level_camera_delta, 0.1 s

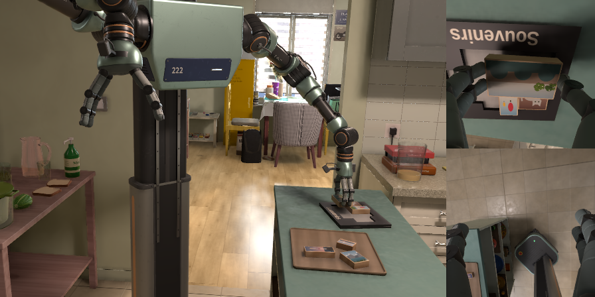R -195 146 877, 9 94 -32, -99 13 11, 126, tips 0 -75 146, 12 74 147, -12 74 147. L 465 559 1614, 2 100 0, -10 1 100, 83, tips 0 52 145, 12 -47 146, -12 -48 147. Base. Camera 619, 1 23 97, 100 -3 0

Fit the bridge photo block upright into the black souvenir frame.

R500500500500500500500 L501506504500497503485t500487500i500511500m500510500 B500500500
